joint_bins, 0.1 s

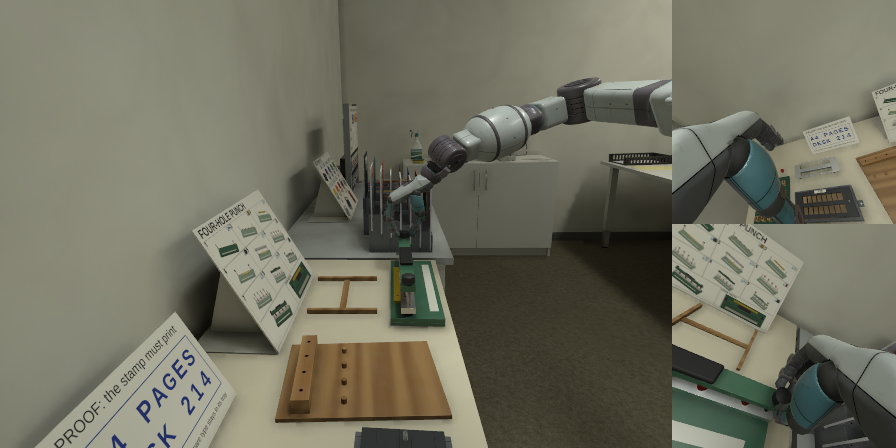R joints 90 98 -79 111 59 -46 50, 584 -643 121, 1 1 -100, 93 -36 0, 21, tips 20 37 153, 34 78 154, 9 77 154. L joints 137 41 -71 99 76 -103 61, 724 149 590, 0 0 -100, -99 -12 0, 119, tips 22 14 152, 30 -130 154, 6 -130 154. Torso joints 446. Camera 868 541 479, -7 -96 -26, -100 8 -4

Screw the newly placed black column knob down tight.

128 123 130 131 116 104 161 13 128 128 128 128 128 128 128 128 128 128 128 128 128 128 128 128 255 128 128 128 128 128 128 128 128 128 128
